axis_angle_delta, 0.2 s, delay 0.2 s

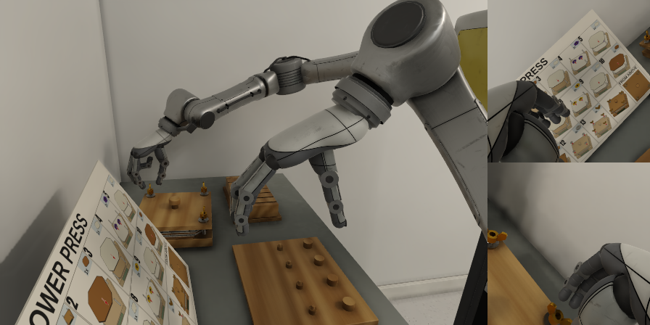R 817 -247 110, 1 0 -100, 92 39 1, 28, tips 15 28 134, 25 73 135, 7 73 135, -11 44 71. L 520 218 257, 0 0 -100, -100 0 0, 104, tips 9 10 133, 25 -112 135, 6 -113 135, -11 -113 131. Base. Camera 599 571 454, -5 -94 -33, -100 5 2

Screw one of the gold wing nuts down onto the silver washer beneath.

right position: 0.1 0.1 2.8; rotation: 0.14 0.97 0.21 0.1; gripper: 2.9; thumb: 0.0 0.0 0.0; index: 0.0 0.0 0.1; middle: 0.0 0.0 0.0; ring: 0.0 0.0 0.0
left position: 0.0 0.0 0.0
base: 0.0 0.0 0.0
